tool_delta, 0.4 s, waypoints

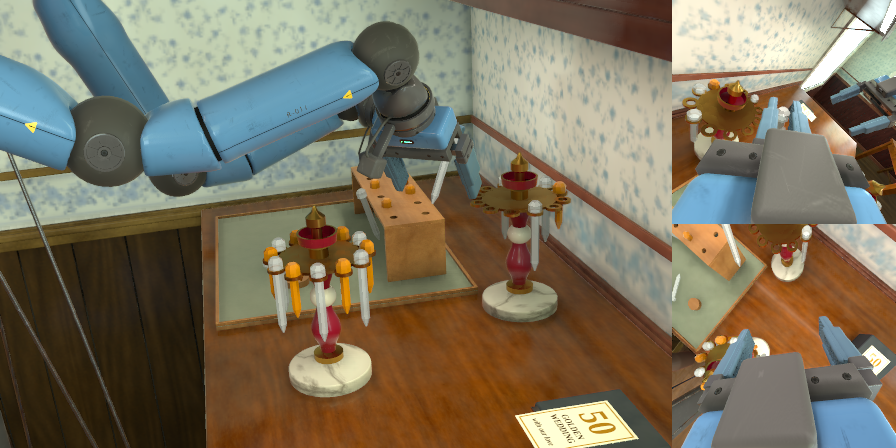R 105 336 998, 28 84 47, 86 0 -51, 94. L 152 326 1202, 69 14 -71, -64 -34 -69, 20. Base. Camera 637, -3 36 93, 100 8 0

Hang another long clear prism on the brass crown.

R500500500 L527500548490513534487 B500500500
